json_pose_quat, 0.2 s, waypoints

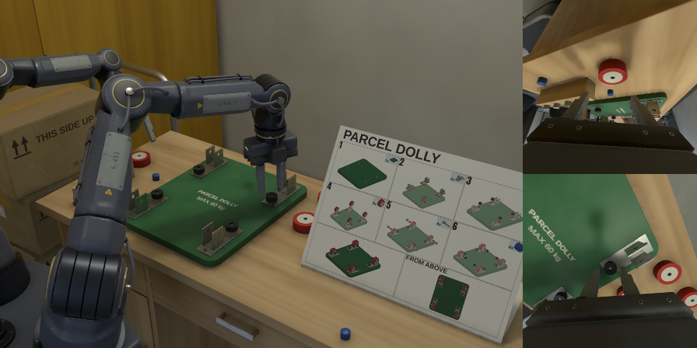R 578 -204 822, 0 0 -100, 87 -49 0, 36. L 557 206 822, -22 -63 -75, 91 -40 6, 76. Base. Camera -411 -912 1550, 70 52 -50, 59 -81 -2
{"right": {"position": [0.578, -0.204, 0.822], "rotation": [0.000, -0.864, -0.503, 0.000], "gripper": 0.036}, "left": {"position": [0.557, 0.206, 0.822], "rotation": [0.218, 0.788, 0.503, -0.281], "gripper": 0.076}, "base": [0.000, 0.000, 0.000]}

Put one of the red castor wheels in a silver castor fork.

{"left": {"position": [0.567, 0.211, 0.808], "rotation": [0.217, 0.758, 0.534, -0.305]}}
